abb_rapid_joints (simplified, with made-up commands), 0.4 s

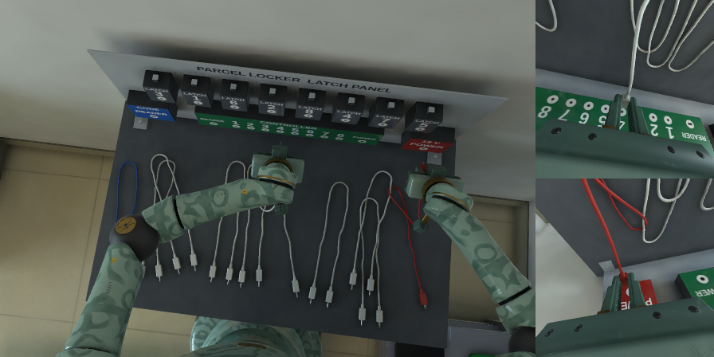R joints 68 57 -79 93 69 -64 62, 582 -350 109, 52 -1 -85, 0 100 -2, 13. L joints 67 6 -77 76 59 -96 98, 583 -6 111, 53 1 -85, 0 100 1, 13. Torso joints 361. Base. Camera 293 -19 1203, 20 3 -98, 13 -99 0
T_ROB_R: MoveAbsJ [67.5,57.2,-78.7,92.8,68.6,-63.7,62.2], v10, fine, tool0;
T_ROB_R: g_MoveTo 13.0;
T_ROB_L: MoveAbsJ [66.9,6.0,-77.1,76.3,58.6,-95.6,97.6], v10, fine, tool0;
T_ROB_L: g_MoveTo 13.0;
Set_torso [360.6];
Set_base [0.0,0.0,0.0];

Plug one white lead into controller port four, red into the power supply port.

T_ROB_R: MoveAbsJ [68.3,54.2,-78.2,87.8,69.4,-62.8,59.5], v50, fine, tool0;
T_ROB_R: g_MoveTo 0.0;
T_ROB_L: MoveAbsJ [67.5,5.3,-76.7,72.0,57.8,-91.9,93.8], v50, fine, tool0;
T_ROB_L: g_MoveTo 0.1;
